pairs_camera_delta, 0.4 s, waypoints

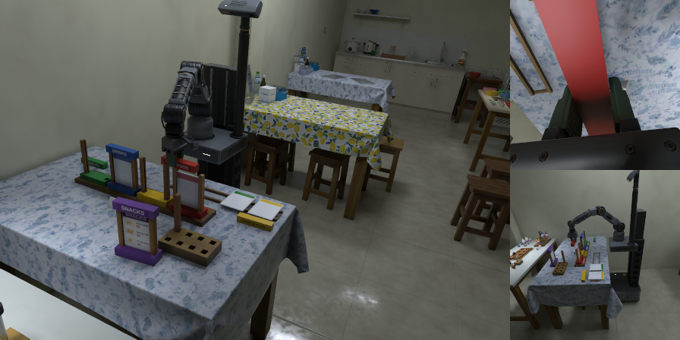R -310 -35 1399, -9 90 42, -42 35 -84, 32. Base. Camera 839, 8 -90 -42

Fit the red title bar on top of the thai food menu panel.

position x=+11 y=+1 z=+12 grip=-32 | base forward=+0 left=+0 turn_left=+0.0
